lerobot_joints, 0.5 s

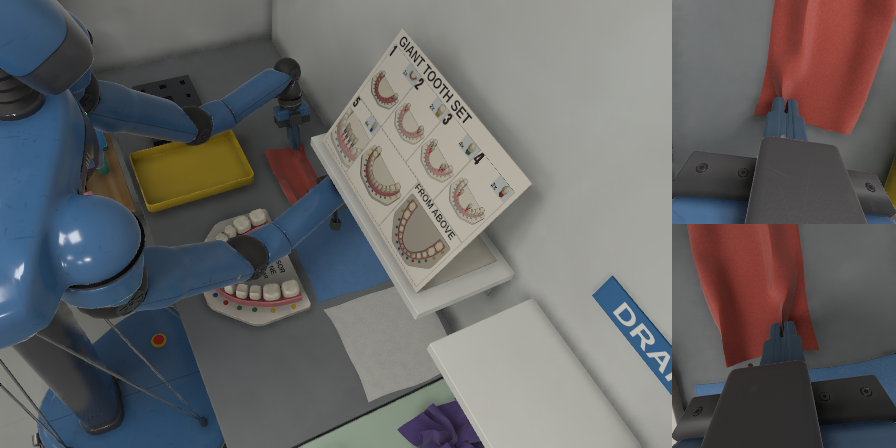R joints -27 41 49 27 -77 -67, 606 158 23, 1 50 -87, 100 1 2, 3. L joints 24 39 58 19 -103 -110, 611 370 26, 2 -34 -94, -100 0 -2, 2. Torso joints 613. Base. Camera 163 -695 1252, 30 50 -81, 92 -38 10
{"right_j1.pos": -26.6, "right_j2.pos": 41.4, "right_j3.pos": 49.4, "right_j4.pos": 27.0, "right_j5.pos": -77.2, "right_j6.pos": -67.1, "right_grip.pos": 3, "left_j1.pos": 23.6, "left_j2.pos": 38.6, "left_j3.pos": 58.2, "left_j4.pos": 19.1, "left_j5.pos": -103.3, "left_j6.pos": -110.2, "left_grip.pos": 2, "t1.pos": 612.6, "forward.pos": 0.0, "left.pos": 0.0, "turn_left.pos": 0.0}

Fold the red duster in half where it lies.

{"right_j1.pos": -26.6, "right_j2.pos": 41.4, "right_j3.pos": 49.4, "right_j4.pos": 27.0, "right_j5.pos": -77.2, "right_j6.pos": -67.1, "right_grip.pos": 36, "left_j1.pos": 23.6, "left_j2.pos": 38.6, "left_j3.pos": 58.1, "left_j4.pos": 19.1, "left_j5.pos": -103.2, "left_j6.pos": -110.1, "left_grip.pos": 36, "t1.pos": 612.6, "forward.pos": 0.1, "left.pos": 0.2, "turn_left.pos": 0.0}
